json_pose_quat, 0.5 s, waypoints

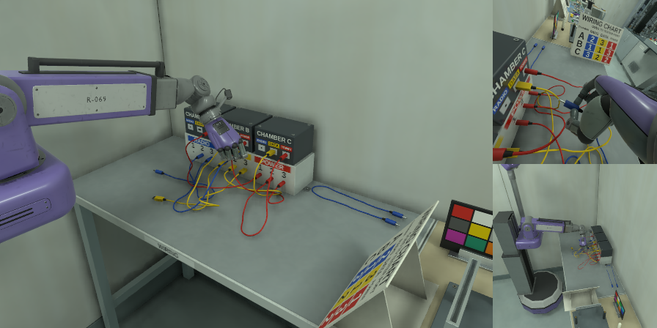R 622 -54 906, 31 1 -95, -22 -97 -8, 0, tips 18 36 104, 20 58 104, 7 33 70, -8 29 64, -17 31 57. Base. Camera -87 -808 1423, 62 63 -46, 71 -71 -2
{"arm": {"position": [0.622, -0.054, 0.906], "rotation": [0.023, -0.981, 0.116, -0.155], "gripper": 0.000, "thumb": [0.018, 0.036, 0.104], "index": [0.020, 0.058, 0.104], "middle": [0.007, 0.033, 0.070], "ring": [-0.008, 0.029, 0.064], "little": [-0.017, 0.031, 0.057]}, "base": [0.000, 0.000, 0.000]}

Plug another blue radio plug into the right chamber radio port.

{"arm": {"position": [0.689, -0.041, 0.884], "rotation": [0.054, -0.983, -0.060, -0.162], "thumb": [0.018, 0.042, 0.100], "index": [0.020, 0.051, 0.100], "ring": [-0.008, 0.029, 0.063], "little": [-0.016, 0.031, 0.058]}}
